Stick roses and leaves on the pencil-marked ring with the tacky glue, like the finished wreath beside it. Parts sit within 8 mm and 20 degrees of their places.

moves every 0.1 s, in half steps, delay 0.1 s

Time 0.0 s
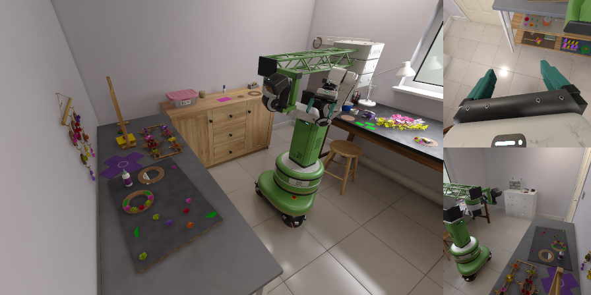C533 R620606485454570446422497563094e663640547

hold
R500496500
R500488500e500488500
R500478500e500478500
R500468500e500468500
R500458500e503458499
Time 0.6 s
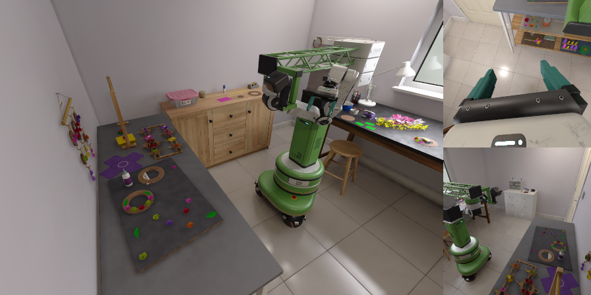C533 R620602485454570446422497563094e663637547

R500450500e503450497
R500454500e501456498
R500456500e500456500
R500458500e499458502
R500458500e499458502
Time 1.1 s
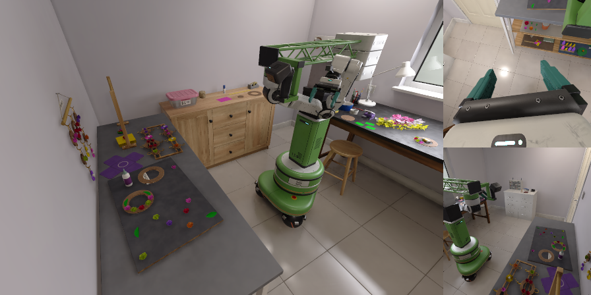C533 R620590485454570446422497563094e663625547

R499458502e500458500
R499460502e500460500
R500460500e500462500
R500458500e500460500
R500456500e500458500
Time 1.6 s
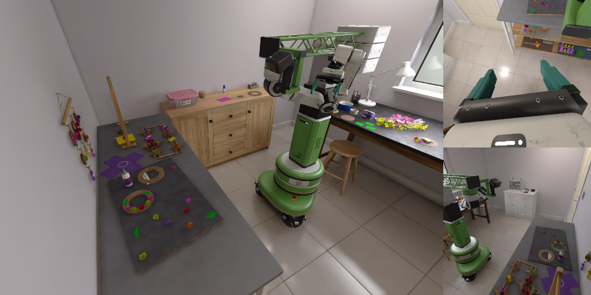C533 R620579485454570446422497563094e663614547

R500456500e500456500
R500458500e500458500
R500460500e500460500
R500460500e500462500
R500460500e500460500
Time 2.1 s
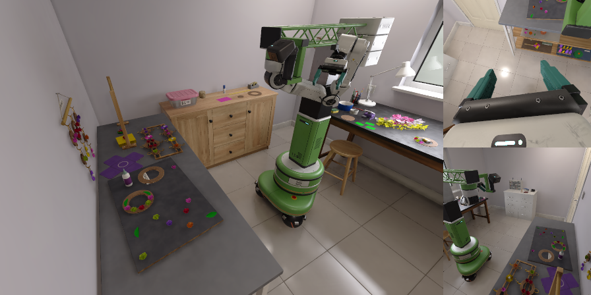C533 R620568485454570446422497563094e663603547

R500462500e500462500
R500464500e499464502
R500464500e497464501
R500466500e496468501
R500476500e496476501
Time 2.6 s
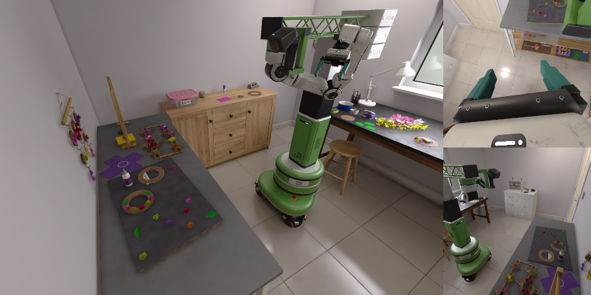C533 R620558485454570446422497563094e663593547

R500488500
hold
hold
hold
hold
hold
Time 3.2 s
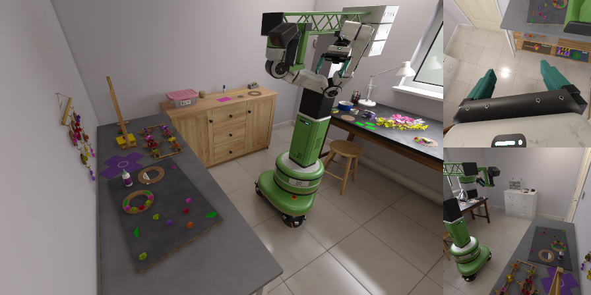C533 R620556485454570446422497563094e663590547

Re497506484
Re496510475
hold
hold
hold
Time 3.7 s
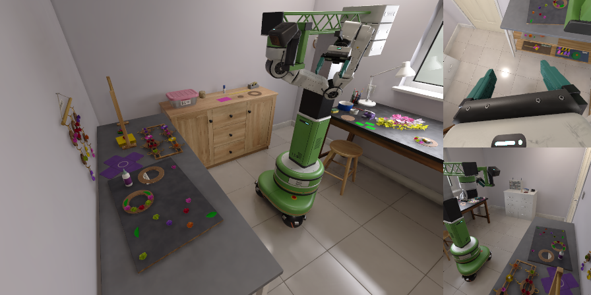C533 R620556485454570446422497563094e662591544

B501501500
B505503501
B511505503
B517508505
B522512507
B527515509
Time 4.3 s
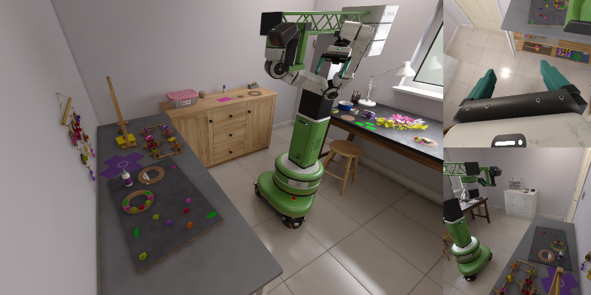C533 R618556481454570446422497562094e660591540

B532517510
B536519511
B540521512
B543523513
B545525513
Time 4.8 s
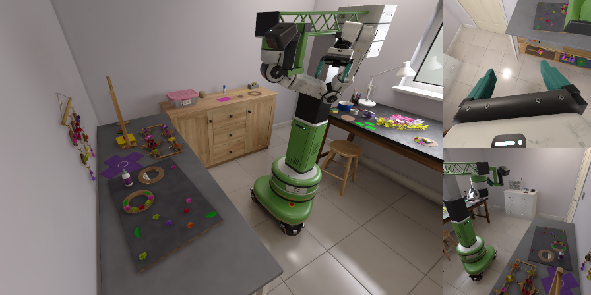C533 R610556463456570444419497559094e650591523

B547525514
B548526515
B548526515
B547525514
B545524513
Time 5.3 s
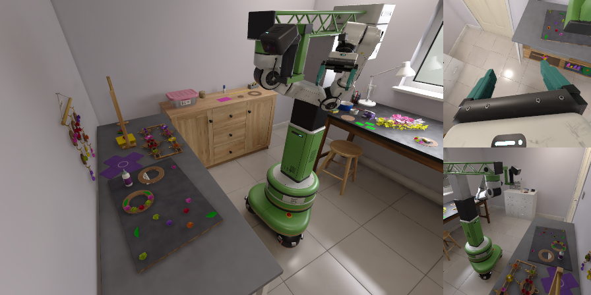C533 R601556436459570442416497555094e637591499

B543523513
B540522512
B537520511
B533517510
B528514509
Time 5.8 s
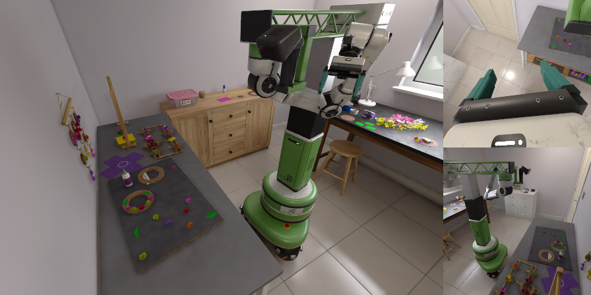C533 R593556412462570440414497551094e627591476

B522512507
B517509505
B512506503
hold
hold
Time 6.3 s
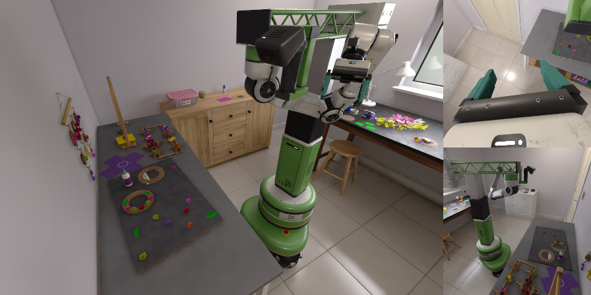C533 R590556400464570439413497548094e622591465

hold
hold
hold
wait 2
R499500497
R498502492497504496500
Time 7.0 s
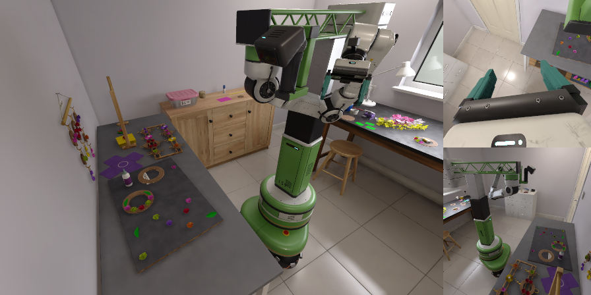C533 R590556400464570439413497548094e622591465

R498504483497508494500
R496506475495512493500e503504483
R496508466492516489500e502504480
R493512459491520488500e500506475
R489514450488522484500e501508466
